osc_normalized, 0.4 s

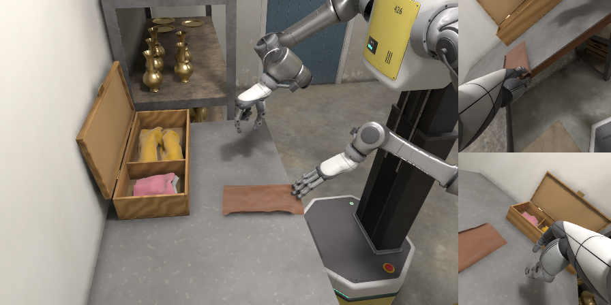R 544 50 154, 7 8 -99, 98 17 9, 22, tips 14 24 134, 16 77 136, 7 47 80, -11 43 72. L 306 204 -2, -7 0 -100, -100 -4 7, 40, tips 30 -104 101, 28 -155 104, 4 -165 110, -19 -157 105. Base. Camera 710 924 742, -9 -78 -61, -99 12 0

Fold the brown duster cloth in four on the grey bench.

[0.000, 0.000, 0.000, 0.000, 0.000, 0.000, 0.58, 0.000, 0.000, 0.000, 0.000, 0.000, 0.000, 0.000, 0.000, 0.000, 0.000, 0.000, 0.000, 0.002, 0.000, 0.081, 0.000, -0.016, -0.001, 0.28, 0.000, 0.000, 0.000, 0.000, 0.000, 0.000, 0.000, 0.000, 0.000, 0.000, 0.000, 0.000, 0.000, 0.000, 0.000]
